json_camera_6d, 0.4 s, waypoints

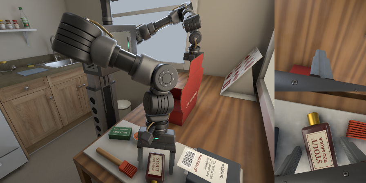R 58 239 435, -2 99 12, -98 -4 21, 84. L 364 -139 906, 11 86 49, 81 20 -55, 0. Base. Camera 431, -5 -91 -42
{"right": {"position": [0.058, 0.239, 0.435], "rotation": [-0.212, 0.118, -0.970, -0.977, -0.044, 0.208], "gripper": 0.084}, "left": {"position": [0.364, -0.139, 0.906], "rotation": [0.572, -0.459, 0.680, 0.812, 0.203, -0.547], "gripper": 0.000}, "base": [0.000, 0.000, 0.000]}

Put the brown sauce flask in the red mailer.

{"right": {"position": [0.058, 0.239, 0.435], "rotation": [-0.208, 0.118, -0.971, -0.978, -0.041, 0.205], "gripper": 0.076}, "left": {"position": [0.364, -0.139, 0.906], "rotation": [0.572, -0.459, 0.680, 0.812, 0.203, -0.547], "gripper": 0.000}, "base": [0.000, 0.000, 0.000]}
